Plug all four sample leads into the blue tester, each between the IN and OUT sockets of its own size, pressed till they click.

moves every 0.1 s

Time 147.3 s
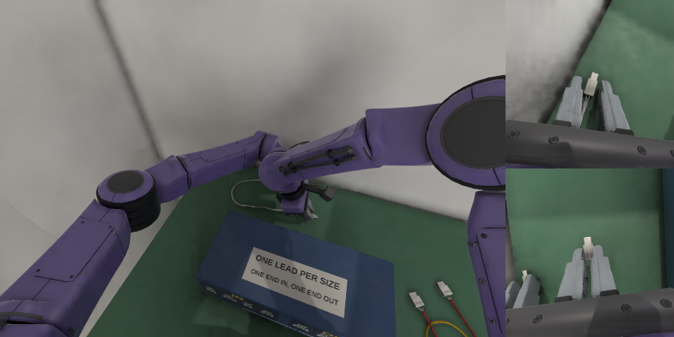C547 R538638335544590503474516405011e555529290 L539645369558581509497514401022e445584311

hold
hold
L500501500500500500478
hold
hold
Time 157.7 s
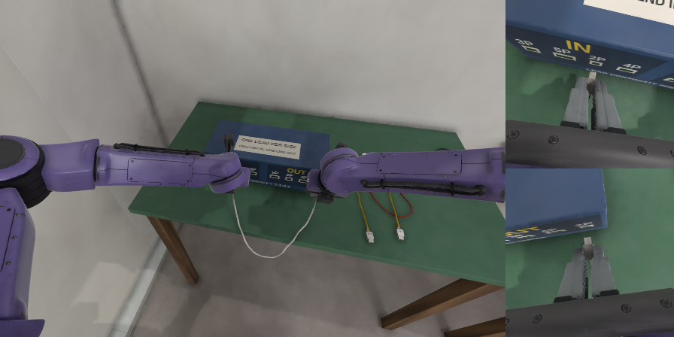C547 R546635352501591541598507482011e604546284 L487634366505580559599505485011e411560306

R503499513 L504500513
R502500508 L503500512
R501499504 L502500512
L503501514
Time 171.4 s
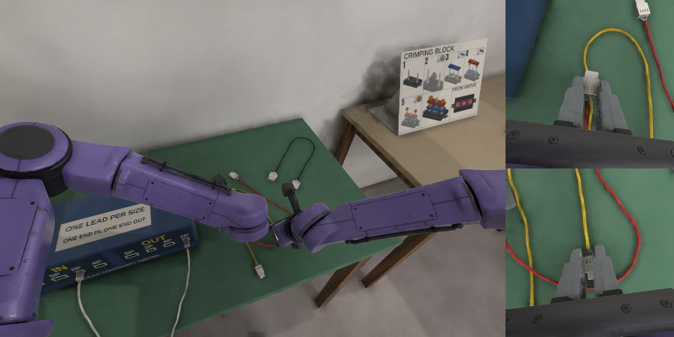C547 R515644329474585546587500550016e600552289 L484637336476582552591500542020e421557309

R497511505
hold
hold
R500497500
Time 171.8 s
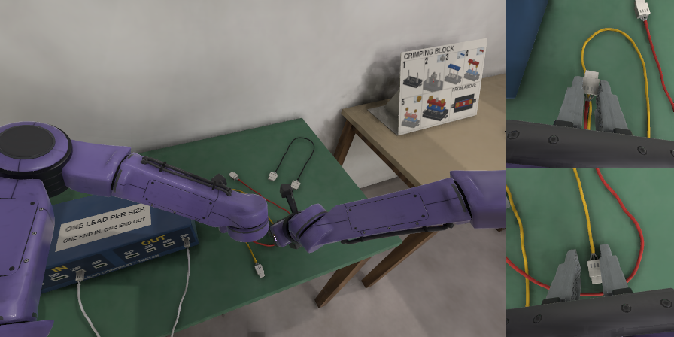C547 R515646330474585546587500550028e598553291 L484637336476582552591500542020e421557309

R502484502e506491494 L497501499
R504471507e507482490 L494502498
R500466521501497500500e502481492 L491503496
R492473537501494500519e492485500 L490503495
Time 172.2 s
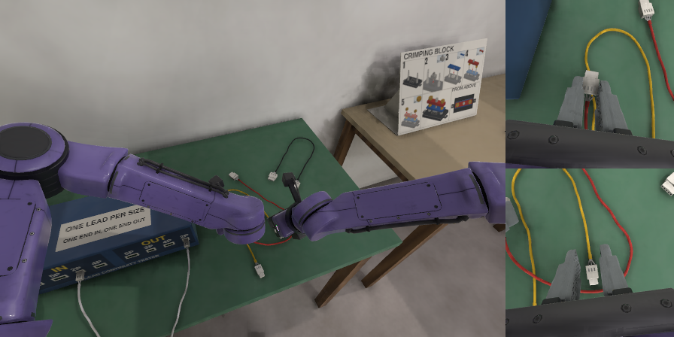C547 R515637334473585546586500551028e600549288 L482638335476582552591500542020e419557309

R481483550501491501500e480495510 L491503496
R473491556501489501500e473502516 L494502498
R468496556502489501500e468510520 L498501500
R464499554502489501500e466517521 L502499501
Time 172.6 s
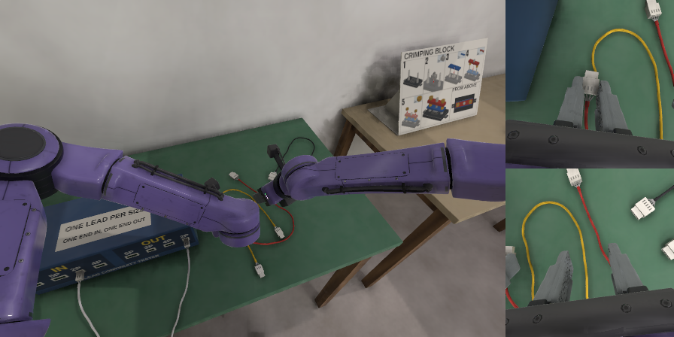C547 R506634352467584543579500561047e592548292 L480639334476582552591500542020e418557308

R461501552502489502500e462524522 L505498502
R459504550502489502500e462531520 L507498502
R459507547502489502500e460536518 L507497503
R462509542502490501500e459538515 L508497503
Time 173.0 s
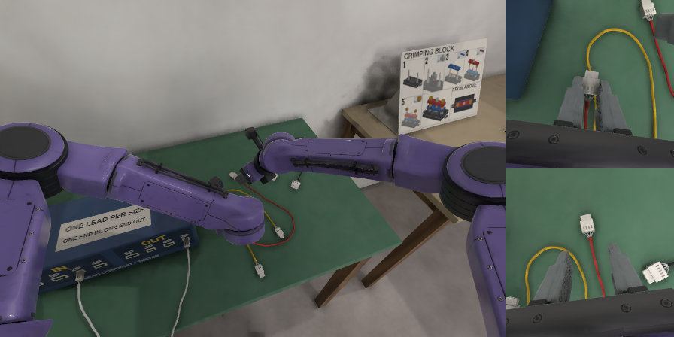C547 R492635370460583539570500571047e578558300 L482638335476582552591500542020e419557308

R470509532502493501500e466533510 L507497503
R479507522501495501500 L505498502
R489504511
hold
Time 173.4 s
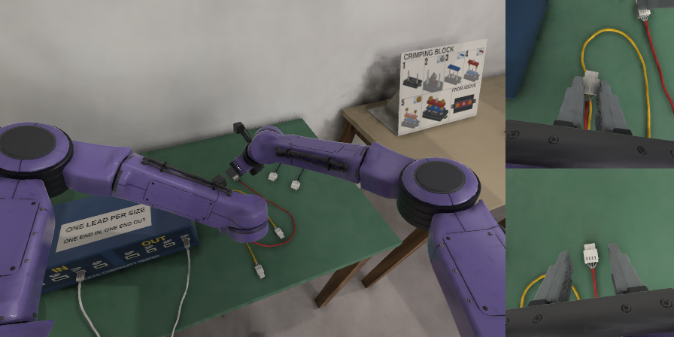C547 R485638377457582537566501576047e568568302 L484638336476582552591500542020e421557309

R499501501501500500500
hold
hold
R500512499500502500484
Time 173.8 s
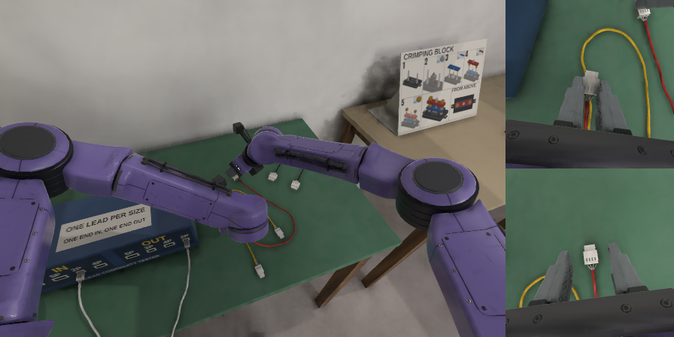C547 R485638377457582538566500575046e568568302 L484638336476582552591500542020e421557309

R500523498500503500500
R500528498
R499520499
R500512499
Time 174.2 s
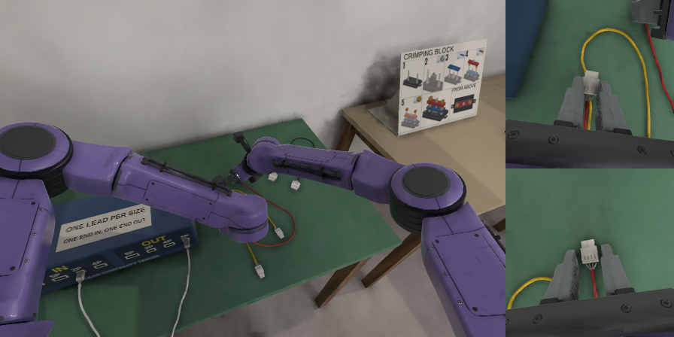C547 R485646377458582539567500574031e566571303 L484638336476582552591500542020e421557309

R500504500
hold
hold
hold
R501501500500500500470
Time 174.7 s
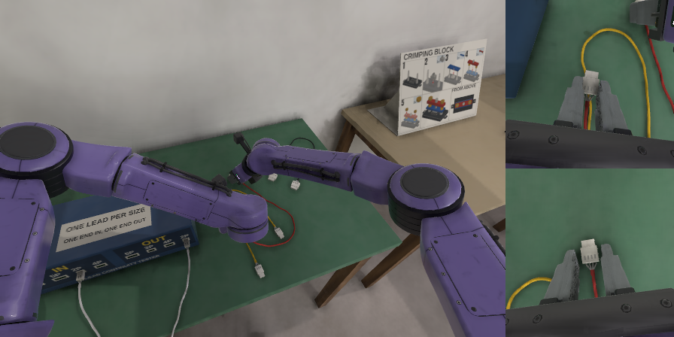C547 R485646377458582539568500574031e566572303 L484638336476582552591500542020e421557309

hold
hold
R500501500
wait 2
R509487497500503500500 L500494500500501500500
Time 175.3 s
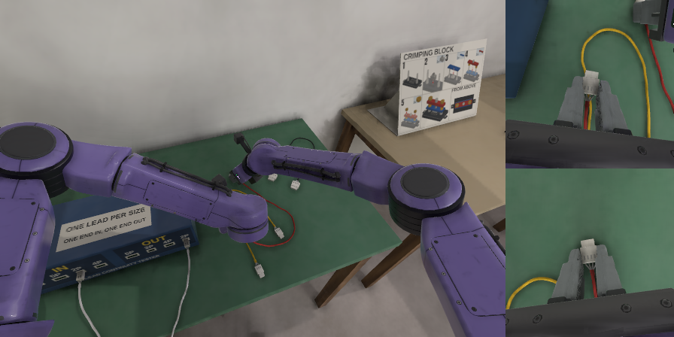C547 R485646377458582539568500574020e566572303 L484638336476582552591500542020e421557309

R519473493500505500500 L499487500500503500500
R533459489500509500500e535459493 L498478500500505500500
R543456485500511500500e542456487 L497472499501506500500
R549457483500514500500e543455482 L496469499501507500500
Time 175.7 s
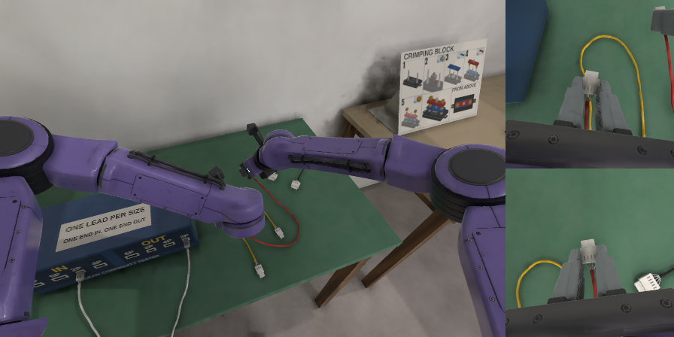C547 R496633373462581544575500566020e576560301 L483630336479582554593499537020e418553307

R551458482500515500500e541456478 L496467499500507501500
R550458483499517499500e537459475 L493464500500508501500
R548456484499518499500 L489462502500509501500
R542454488499520500500 L482459504501512500500
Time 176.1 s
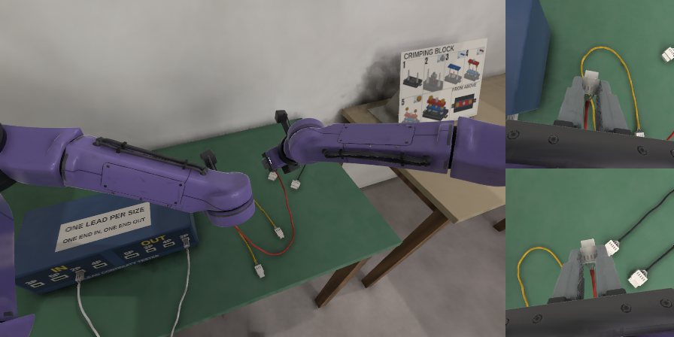C547 R513618368471581551587500549020e589545292 L480617336484581556596500527020e410547302

R535454491499522500500 L475458506501513500500
R526456495499522500500 L470458507501515500500
R519459497499521499500 L469461508501514500500
R513468498500517499500e495479489 L474469507500512500500
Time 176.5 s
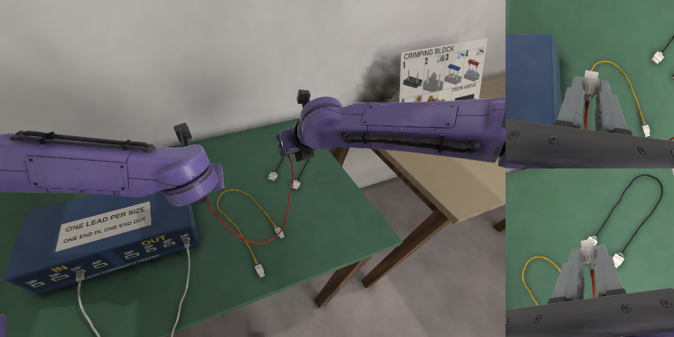C547 R523604366485582556597500526020e593533285 L470603338495581559600499510020e394544291

R508477499500512499500 L482478505500508500500
R505488500500507500500 L491489503
R503495501500503500500
hold
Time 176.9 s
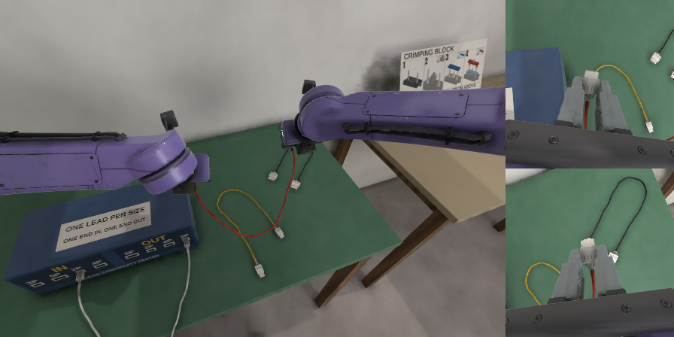C547 R524599366490582557598500518020e591530283 L467599339498581559600500504020e388545285

hold
L499500500
hold
hold
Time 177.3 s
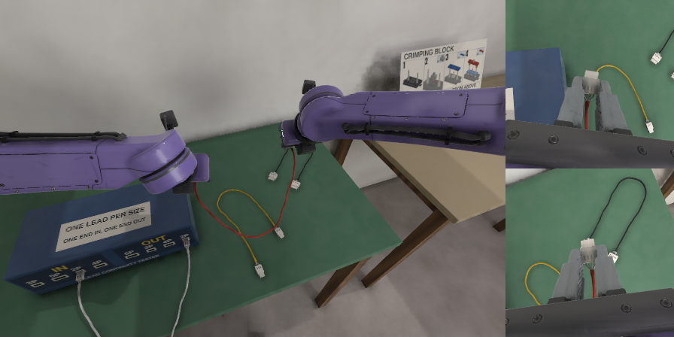C547 R524599366490582557598500518020e591530283 L467599339498581559600500505020e388545285

hold
hold
hold
B498500504
B492500514
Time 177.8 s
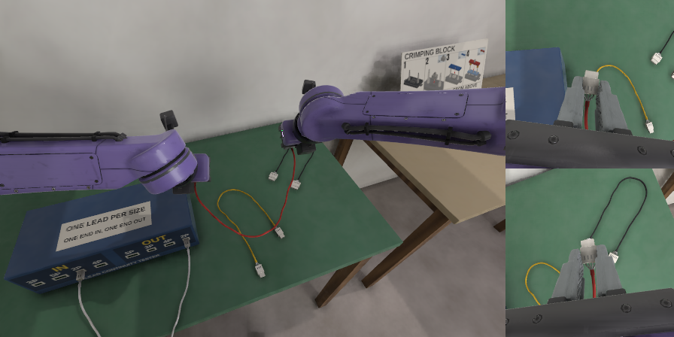C547 R524600366490582557598500518020e592530282 L467599339497581559600500505020e388545285

B484500530
R498498498 B476499545
R497497497 L497498496 B470498558
R497498498 B465498567
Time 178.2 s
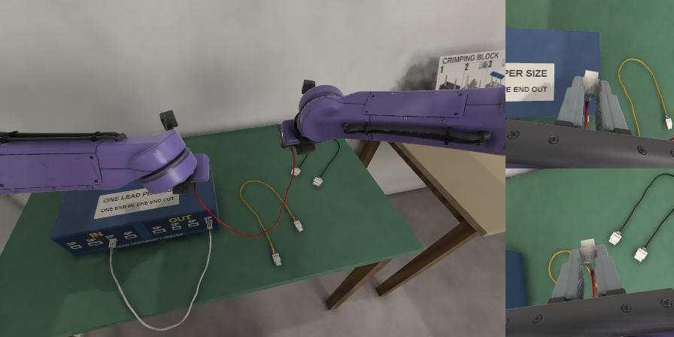C547 R524599366490582557598500518020e593530282 L466599339498581559600500505020e389545289

R498499499 B461498573
B459497577
B458497580
B460497576
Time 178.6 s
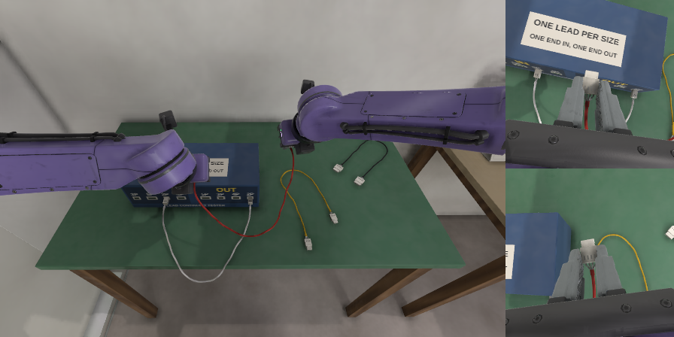C547 R524599366490582557598500518020e593530283 L466599339498581559600499505020e389545289

B463498568
B469498560
B475499548
R502501501 B482499535
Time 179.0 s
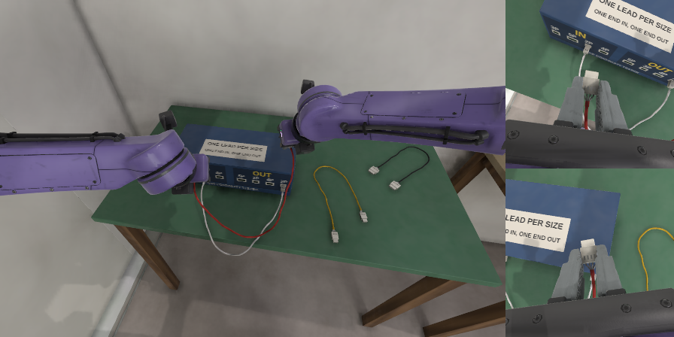C547 R524599366490581557598500518020e592530284 L466599339498581559600499505020e388545287

R502501501 L501501502 B490500518
L502501502
R503501501
hold
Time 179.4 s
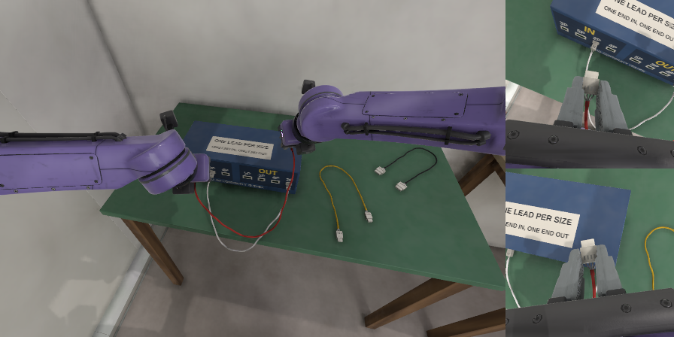C547 R524599365490582557598500518020e591530283 L467599339497581559600500505020e387545285

hold
R499499499
L500499499
hold
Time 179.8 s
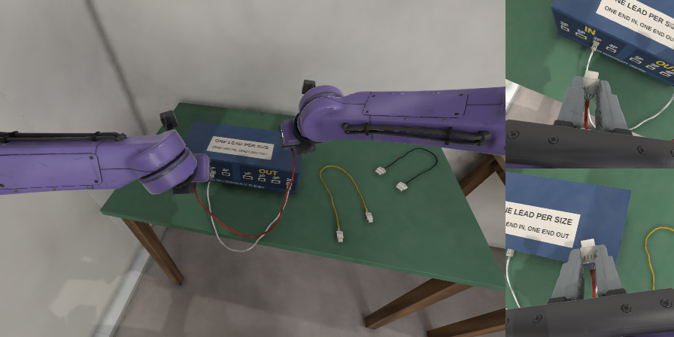C547 R524599366490582557598500518020e592530283 L467599339498581559600500505020e388545285

hold
hold
hold
hold
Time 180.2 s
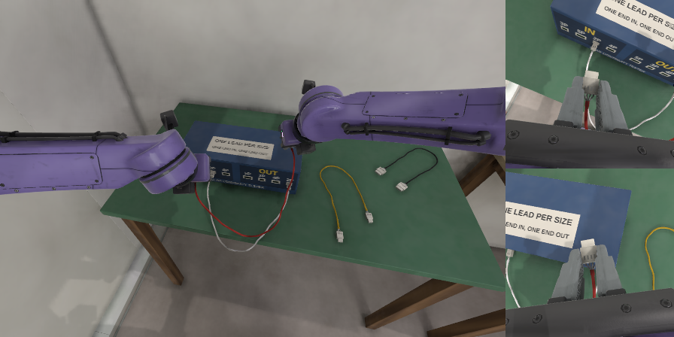C547 R524599366490582557598500518020e591530283 L467599339498581559600500505020e388545285

R499507486500504500500 L498507502500503500500
R499515472500509500500 L495515504500506500500
R498523455500514500500 L492523505501509500500
R497526449500517500500e484481492 L491526506501511500500
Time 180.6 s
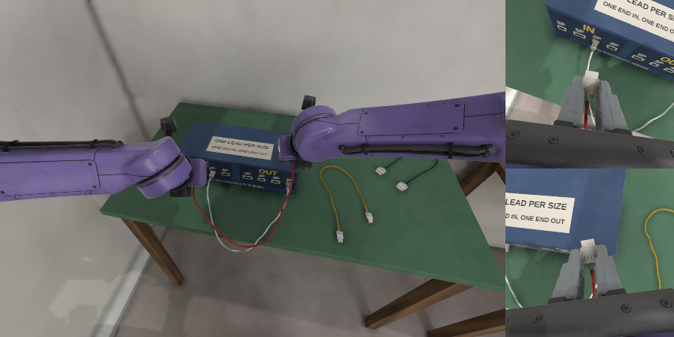C547 R523605356496581558600500507020e589526281 L465604341502581559600500498020e385548284

R495530447500518500500e477483496 L494530507501511500500
R493534452499517500500e469487502 L499534510501511500500
R487538466499515500500e460495511 L508538514501510500500
R482542482499512500500e455506519 L517542518501509500500
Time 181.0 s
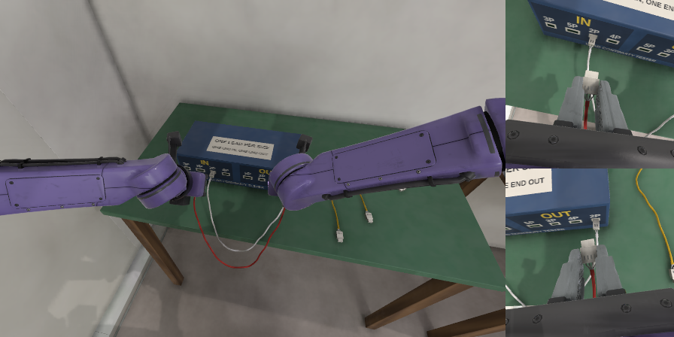C547 R521616341507581558599501487020e580521281 L465616345509580559599500485020e383554284

R478545500499509500500e456518526 L525545522500506500500
R480545514500506500500e462526528 L528545525500504500500
R487539524e474529525 L525539527
R494531527e486527520 L518531526
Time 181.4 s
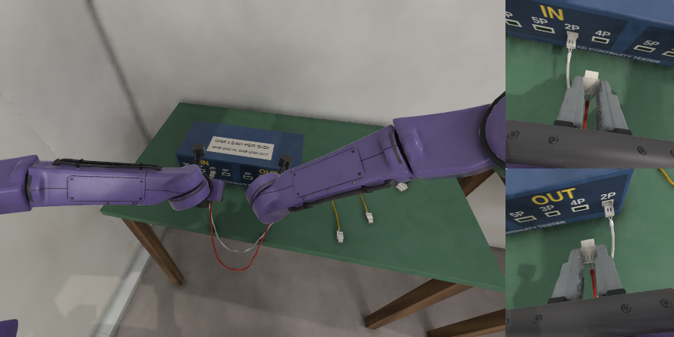C547 R514631345512582557598500480020e566529290 L474631353511580558598501480020e392558294

R500518523 L510518521
R501508515 L505508514
R502501508 L502501508
R501500503
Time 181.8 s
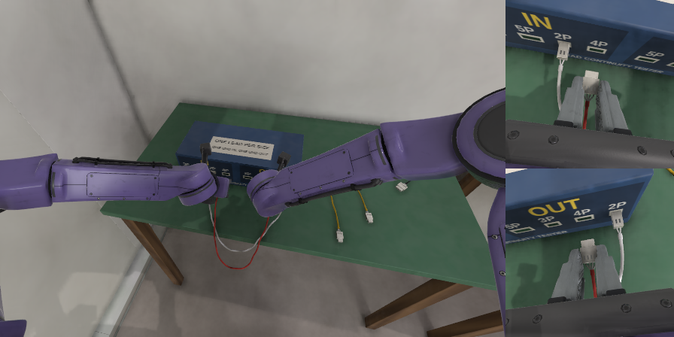C547 R515635350511581557598500480020e565534293 L476635358512580559598500480020e396561298

hold
hold
hold
R501500506 L502499505
R503500511 L504499511
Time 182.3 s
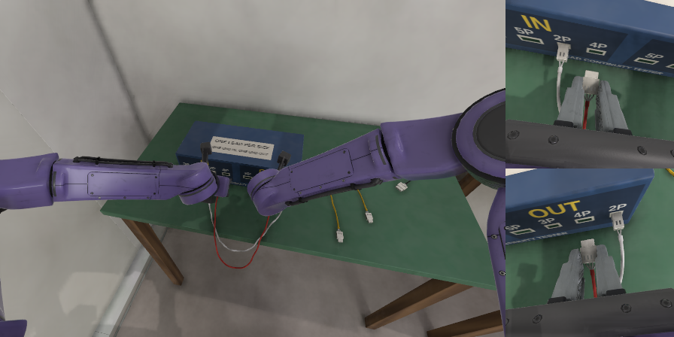C547 R515635351511581557598500480020e565534293 L476635359512580559598500480020e396561298

R504500516500501500500 L505499516500500499500
R504500517 L505500517
R503500515 L503500515
R502500513 L503500513
